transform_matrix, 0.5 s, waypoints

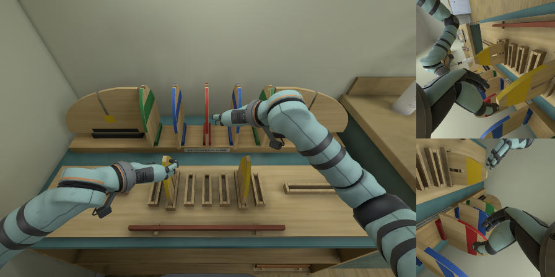R 542 -59 281, 76 3 -65, -5 100 -2, 36, tips 13 15 104, 18 63 105, 3 63 105. L 412 128 230, 80 0 -60, 0 100 1, 37, tips 13 -15 104, 18 -64 105, 3 -64 105. Base. Head 0 42. Camera 121 1 650, 68 0 -73, 0 -100 0
right matrix: -0.646 -0.052 0.761 0.542 -0.045 0.999 0.030 -0.059 -0.762 -0.015 -0.648 0.281; gripper: 0.036; thumb: 0.013 0.015 0.104; index: 0.018 0.063 0.105; middle: 0.003 0.063 0.105
left matrix: -0.603 -0.001 0.798 0.412 0.004 1.000 0.004 0.128 -0.798 0.006 -0.603 0.230; gripper: 0.037; thumb: 0.013 -0.015 0.104; index: 0.018 -0.064 0.105; middle: 0.003 -0.064 0.105
base: 0.000 0.000 0.000
head: 0.002 0.735

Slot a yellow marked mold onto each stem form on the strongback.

right matrix: -0.599 -0.006 0.801 0.413 -0.001 1.000 0.007 -0.117 -0.801 0.004 -0.599 0.231; thumb: 0.013 0.014 0.104; index: 0.018 0.064 0.106; middle: 0.004 0.063 0.105
left matrix: -0.603 -0.002 0.798 0.412 0.003 1.000 0.005 0.128 -0.798 0.006 -0.603 0.230; thumb: 0.013 -0.014 0.104
